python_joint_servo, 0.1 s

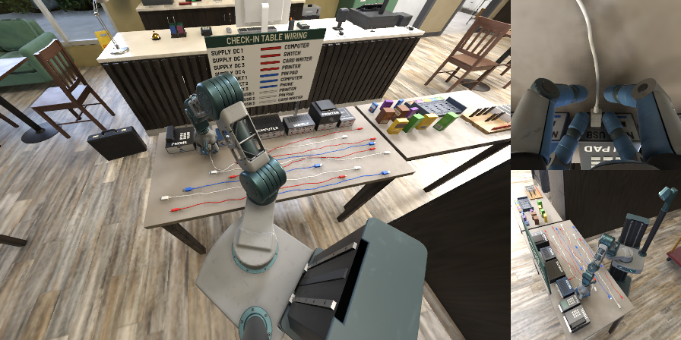R joints 62 -51 33 102 6 35 -20, 563 -268 37, 14 -12 -98, 99 8 13, 35, tips 0 -28 158, 28 0 157, 0 26 158, -27 0 157. Torso joints 578. Base. Head -54 54. Camera -17 104 721, 35 -48 -81, -81 -59 0
arm.servo_j([1.089, -0.881, 0.573, 1.785, 0.106, 0.618, -0.353])
arm.gripper.move(0.035)
arm.move_thumb(0.000, -0.028, 0.158)
arm.move_index(0.028, 0.000, 0.157)
arm.move_middle(0.000, 0.026, 0.158)
arm.move_ring(-0.027, 0.000, 0.157)
torso.move(0.578)
base.move(0.000, 0.000, 0.000)
head.move(-0.942, 0.941)

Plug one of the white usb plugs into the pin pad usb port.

arm.servo_j([1.095, -0.903, 0.540, 1.819, 0.116, 0.607, -0.345])
arm.gripper.move(0.039)
arm.move_thumb(0.000, -0.028, 0.157)
arm.move_index(0.029, 0.000, 0.158)
arm.move_middle(0.000, 0.029, 0.157)
arm.move_ring(-0.029, 0.000, 0.157)
